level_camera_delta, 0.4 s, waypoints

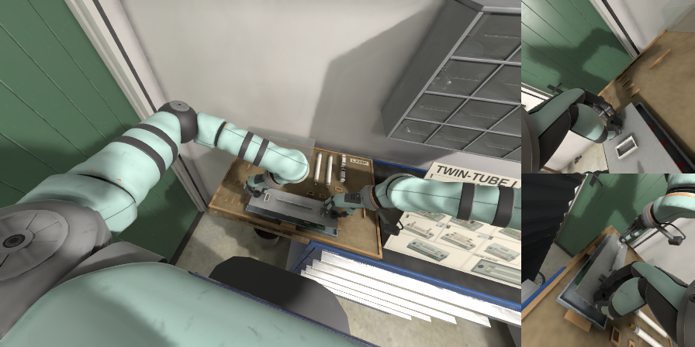R 234 514 236, -1 100 0, -91 0 41, 16, tips 12 24 104, 21 53 106, 5 52 105. L -13 513 313, 0 100 -1, 98 0 -20, 16, tips 13 -26 104, 21 -54 106, 5 -55 105. Base. Head 18 52. Camera 1562, 0 79 61, 100 0 0

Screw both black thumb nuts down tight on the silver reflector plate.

R500500498500499500485t504515496i498490497m500492497 L500499499500500500485t499484494i498508498m500507497 B500500500 E500500
